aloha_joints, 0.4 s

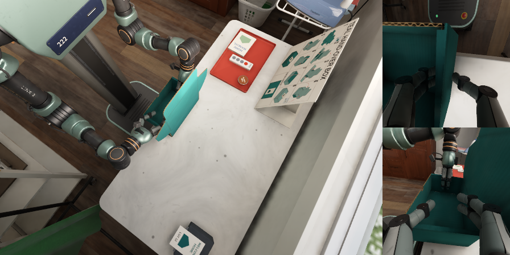R joints 2 8 95 78 -93 -5, 421 -63 119, -2 94 -34, 98 9 17, 42, tips 0 -30 146, 12 29 147, -12 29 146. L joints 0 -9 108 7 -106 -86, 413 137 34, 2 -27 -96, -3 96 -27, 22, tips 0 18 143, 12 -21 146, -12 -22 146. Torso joints 702. Base. Camera 709 -184 853, -19 21 -96, 83 56 -4
[-0.007, -0.149, 1.883, 0.129, -1.855, -1.506, 0.18, 0.000, 0.018, 0.143, 0.012, -0.021, 0.146, -0.012, -0.022, 0.146, 0.027, 0.139, 1.653, 1.368, -1.620, -0.083, 0.33, 0.000, -0.030, 0.146, 0.012, 0.029, 0.147, -0.012, 0.029, 0.146, 0.702, 0.000, 0.000, 0.000]

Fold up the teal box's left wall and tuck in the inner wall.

[-0.004, -0.122, 1.877, 0.183, -1.853, -1.489, 0.04, 0.000, 0.006, 0.139, 0.012, -0.010, 0.143, -0.012, -0.009, 0.142, 0.015, 0.185, 1.605, 1.486, -1.593, -0.141, 0.33, 0.000, -0.030, 0.145, 0.012, 0.029, 0.147, -0.012, 0.029, 0.146, 0.702, 0.000, 0.000, 0.001]
